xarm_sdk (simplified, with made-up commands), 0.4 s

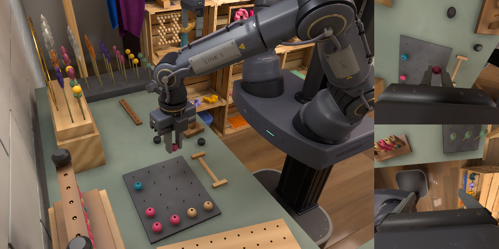R 230 -402 252, 0 0 -100, 0 -100 0, 110. L 509 45 105, 0 0 -100, -99 -17 0, 21. Base. Camera 737 580 612, -36 -72 -60, -90 44 1
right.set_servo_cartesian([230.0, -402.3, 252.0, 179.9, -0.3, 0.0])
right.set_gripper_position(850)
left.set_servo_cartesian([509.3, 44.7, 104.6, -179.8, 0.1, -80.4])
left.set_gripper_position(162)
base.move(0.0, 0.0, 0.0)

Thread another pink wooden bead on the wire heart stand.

right.set_servo_cartesian([230.0, -402.4, 251.9, 179.9, -0.3, 0.0])
left.set_servo_cartesian([458.0, -37.1, 128.1, -180.0, 0.0, -80.5])
left.set_gripper_position(112)
base.move(-0.1, 0.0, 0.0)
